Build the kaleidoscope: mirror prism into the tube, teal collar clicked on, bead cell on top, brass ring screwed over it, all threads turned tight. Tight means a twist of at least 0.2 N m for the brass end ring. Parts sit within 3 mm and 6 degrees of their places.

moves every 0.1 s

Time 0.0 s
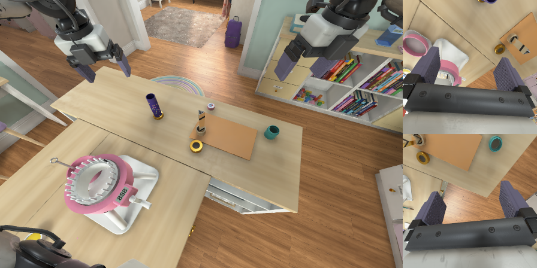C558 R561550331493600505598506518094e593524255 L434559343505600508598494516094e375511280

hold
R500497500 L500497500
R500490500e500491500 L500490500e500491500
R500482500e500482500 L500481500e500482500
R500475501e499476500 L500475501e500476500
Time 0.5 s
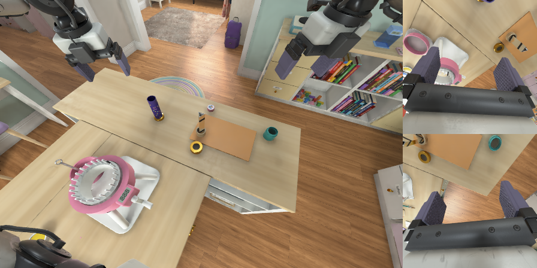C558 R562552323493600505598506519094e594527247 L434561334505600508598494516094e376514271

R500474501e498476500 L500474501e501476499
R500476500e499477500 L500476500e501477499
R500481499e501479500 L500481499e500479500
R500489500e503485500 L500490499e498485501
R500496500
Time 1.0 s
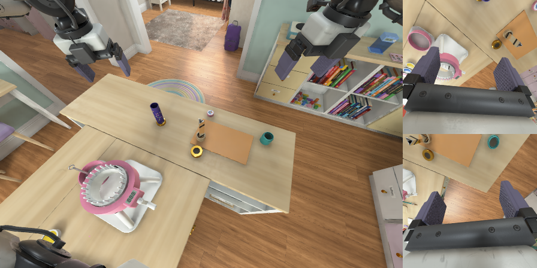C559 R562553327493600505598506519094e594527251 L434561338505600508598494517094e377514275

L500500500
hold
hold
hold
B500500506
B500500521
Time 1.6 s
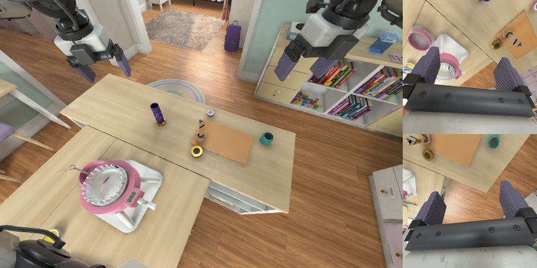C559 R561553327493600505598506519094e594527252 L434562338505600508598494517094e376514275

B500500540
B500500551
B500500551
B500500540
B500500521
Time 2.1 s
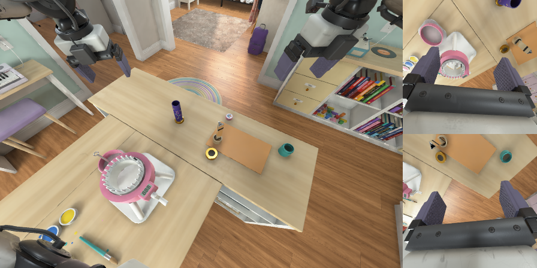C559 R556554329493600505598506520094e590528254 L429563339505600508598494518094e372515275

hold
hold
hold
hold
hold
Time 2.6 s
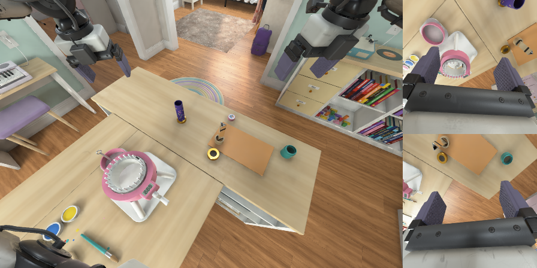C559 R558554329493600505598506519094e591528253 L431563340505600508598494517094e373515277

R495507500502501500460 L502503502506502495482
R489515499503502499460 L504506505513505491500
R482522498504503499460 L503509507519507488500
R479525498506504499460 L504509508522507486500
R478526498507504499500 L505509508524507485500
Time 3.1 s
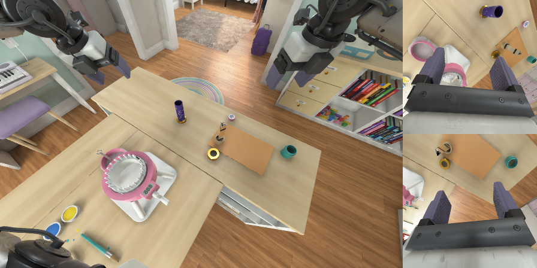C559 R552562328495599511599504515070e593530252 L432566343522593530597476505076e363524273

R477526497507504499500 L505509508524508486500
R475527497507504499500 L505509508525508487500
R475527498506504500500 L505509509525508487500e475565496
R476527498506504500500 L505509508525507487500e479574497
R477527498507504500500 L504510508525507488500
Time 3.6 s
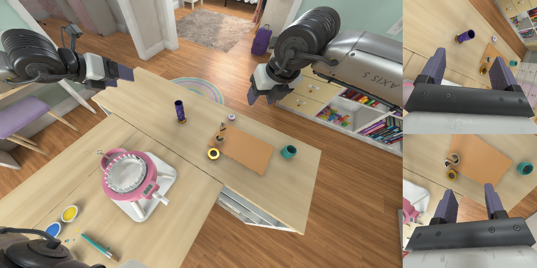C559 R540576327497597523600501508048e593533254 L435571347547564560587458477076e349554270

R477527498507504499500 L505510508526506489500
R478528499507504500500 L504511509527506490500
R478528499507504500500 L503511509527506490500
R479529499507504500500 L503512509527505491500
R480530500507504500500e489506510 L503514509527504491500
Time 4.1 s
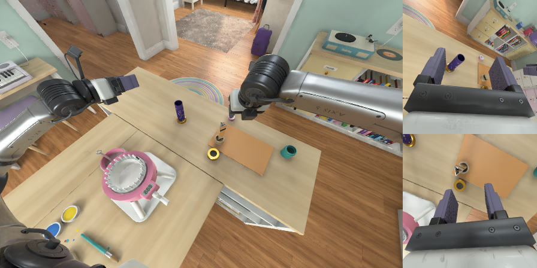C559 R528590326500594535600500501048e590536258 L437576351563522575576461448076e350594266

R481531501507503500500e489507510 L503516509528504492500
R484530502506503500500e490509510 L503519510528504493500
R488528503506503500500 L504522510528503495500
R493523504505503500500 L505528513528504497500
R497517503504502500500 L507535515527505501500
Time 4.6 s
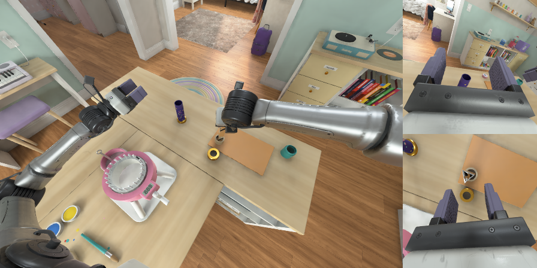C559 R521605327502589545600500495048e585541263 L439587356568479570568485429076e356613263

R499509502 L510543516520508508500e502484522
L512547516512512514500e502474529
R500500501 L512544513504515517500e501465532
L511538510498517518500e503465531
L509529506495515515500e504469526
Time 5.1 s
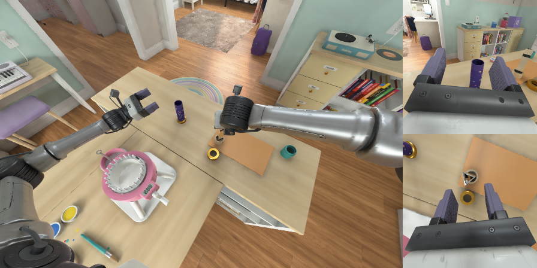C559 R521607328503588547600500494048e584542263 L444606363584480551554512416076e358601276

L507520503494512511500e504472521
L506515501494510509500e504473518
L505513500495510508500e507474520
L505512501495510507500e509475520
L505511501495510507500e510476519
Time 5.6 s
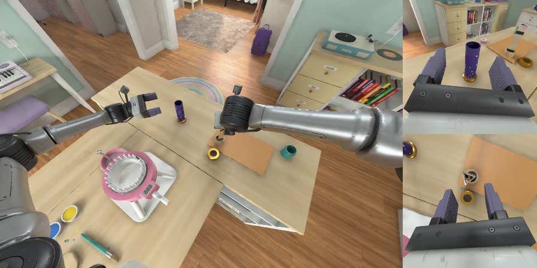C559 R521607328503588547600500494048e584542263 L448616365595501531531511406076e361587287

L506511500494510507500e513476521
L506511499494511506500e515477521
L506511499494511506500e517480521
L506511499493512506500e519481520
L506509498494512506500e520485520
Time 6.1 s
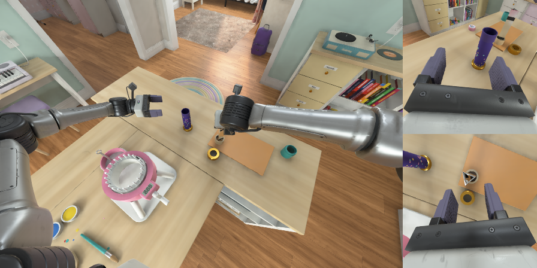C559 R521607328503588547600500494048e584542263 L450621365598514512512503401076e369576297

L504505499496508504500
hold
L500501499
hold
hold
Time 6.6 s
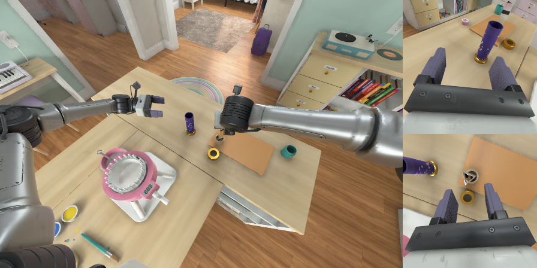C559 R521607328503588547600500494048e584542263 L451623364598518504504500400076e372574300

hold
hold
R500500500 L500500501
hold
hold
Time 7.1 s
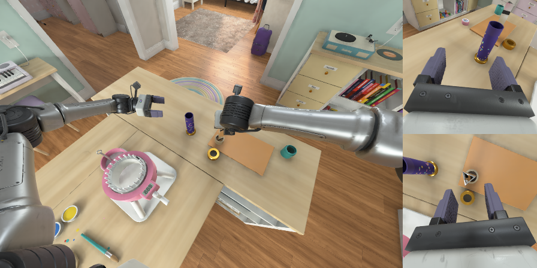C559 R521607328503588547600500494048e584542263 L451623365598518504505500400076e372574300

hold
hold
L502500498
L509499492e500497501
L518499482501501499500e501491502
R501500500 L525499472e500487501
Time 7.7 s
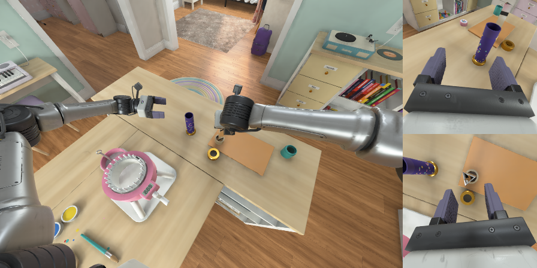C559 R521607328503588547600500494048e584542263 L455623361598517504504500400076e372573300

L526501467e499487500
Re500499500 L521502469e499489499
L513502477499501501500e500492499
L506501489e500496500
Le500499500
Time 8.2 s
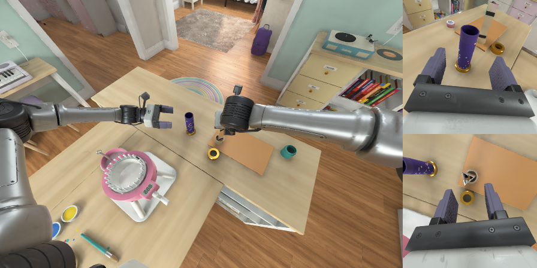C559 R521607328503588547600500494048e584542263 L464623348598517503503500400076e372568300

hold
hold
R501509507 L506507501500500497500
R501517514499500501500 L513514501500500495500
R502523518 L519519502500500493500
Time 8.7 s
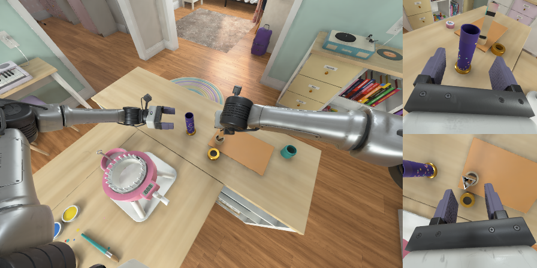C559 R521611331502589546600500494048e584545265 L467626349599514503503500400076e374571302

R502522518 L520517503501499493500
R501521515 L518515502500499494500
R501516511 L514510501500500496500
R501510506 L508506500500500498500
hold
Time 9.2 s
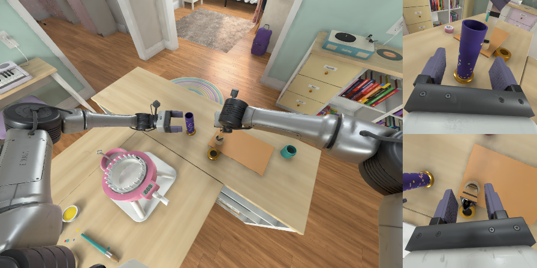C559 R522620338502589546600501494048e581552268 L475633350600505503503500400076e381579306

hold
R499499500500500500473
hold
R500500500
hold
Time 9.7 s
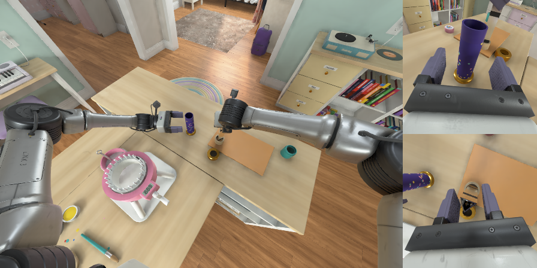C559 R522620338502589546600501494035e581552268 L475633350600505503503500400076e381579306

hold
hold
hold
hold
R500500500500500500496 L513501501
L525501502
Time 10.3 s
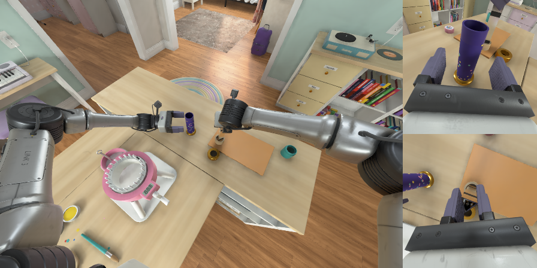C559 R522620338502589546600500494024e581552268 L478633350600505503503500400076e382579307

L531501501
L525501501500500499500
L514502500
hold
hold
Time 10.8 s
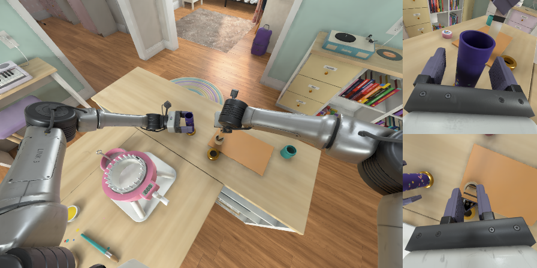C559 R522620338502589546600500494024e581552268 L486633350600504503503500400076e388582310

L499500500500500500460
L500500500500500500460
L501500500500500500460
hold
L500500500500500500464
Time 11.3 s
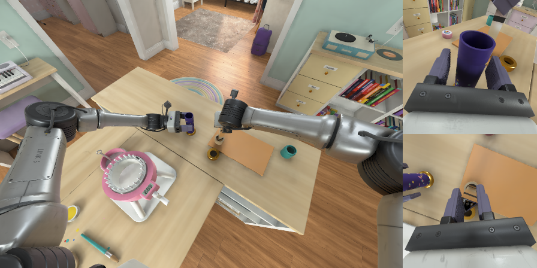C559 R522620338502589546600501494024e581552268 L486633350600504503503500400057e388582310

hold
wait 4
L500500500500500500495
hold
hold
R500487500 L501494498500501501500
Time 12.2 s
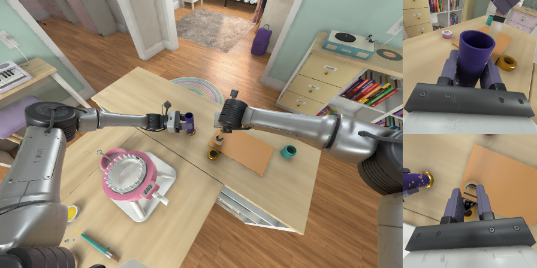C559 R522620338502589546600501494024e581552268 L486633350600504503503500400039e388582310

R499474500 L503490494500504501500
R497465501500499500500e498479496 L507489487500508500500
R492464502500498500500e495480497 L511493480500512500500
R483461502500496500500e489479499 L513497475500514500500
R475460502500495500500 L513501474500514500500
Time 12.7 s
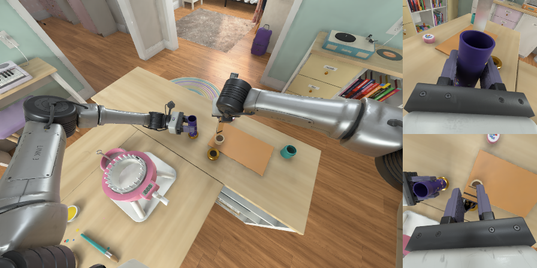C559 R517601338500589546600501498024e579543266 L491630341599505485485500401039e390578312

R468460503500495500500 L509505480500511500500
R465462503500494500500 L505507488500507500500
R462464503501494500500 L502508494
R461469503501494500500 L501507498500501500500
R462479503501495500500
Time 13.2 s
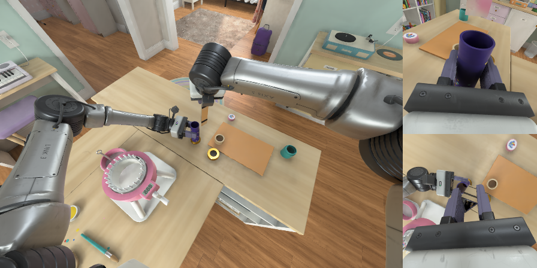C559 R498584339496589546600500508024e567535269 L493633336597505477477500403039e394579314

R467490503500496500500 L500501501
R477504502
R487513501500498500500
R495513501
hold
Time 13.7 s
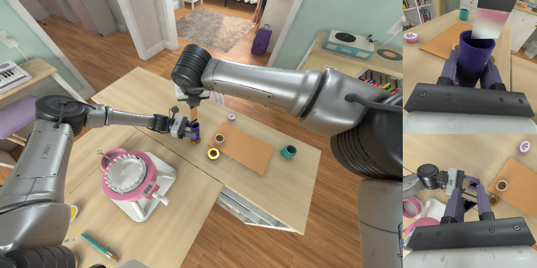C559 R490586340494589546599500512024e558537271 L493633336597505477477500403039e395579314

R501500500
hold
hold
R500500500
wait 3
R501501500
R502503500
R503504500
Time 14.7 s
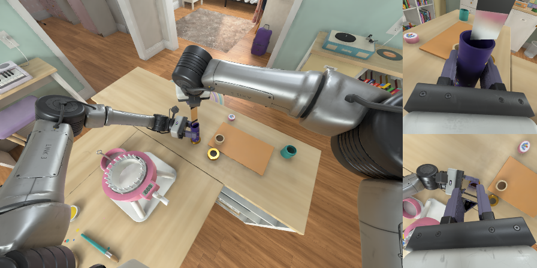C559 R490587340494589546599500512024e559537271 L493633336597505477477500403039e395579314

R503505500
R502505500
R500505500
R499505500
hold
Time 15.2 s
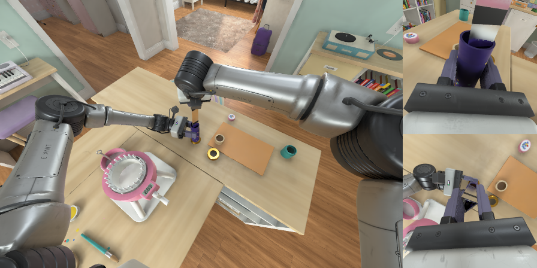C559 R491589340494589546599500512024e559538272 L493633336597505477477500403039e395579314

hold
hold
R499512499501500499500
R499526499501500498500
R499536499
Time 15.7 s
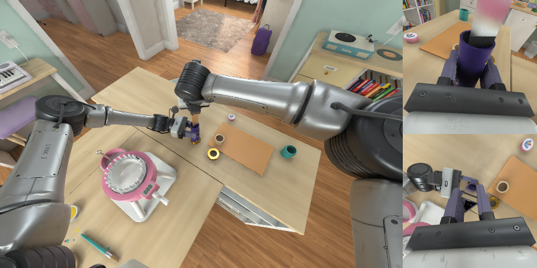C559 R490596340496588547599498512024e559541272 L493633336597505477477500403039e395579314

R500538500e497515505
R500539500
R500537500
R500532500
R500524500
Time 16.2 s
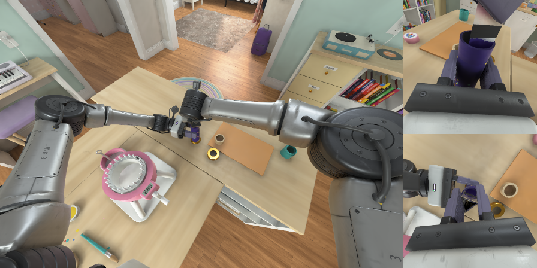C559 R490615340496588547599498512024e558549275 L493633336597505477477500403039e395579314

R500517500
R500512500500500500518
R500507500
hold
hold
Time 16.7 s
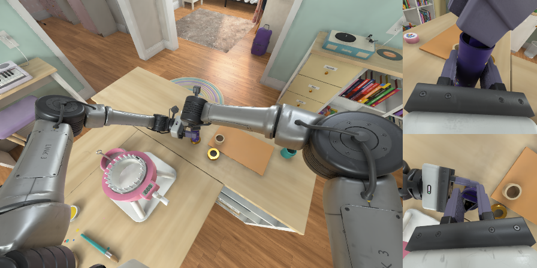C559 R490619340496588547599498512024e557552276 L493633336597505477477500403039e395579314

hold
hold
hold
hold
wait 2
R503487497
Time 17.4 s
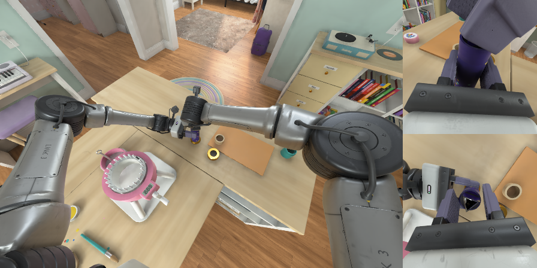C559 R490619340496588547599498512042e557553276 L493633336597505477477500403039e395579314

R509474493
R523469489500501500500
R536476485500503500526
R547485483500504500500e542482482
R551493483500504500500e543486480
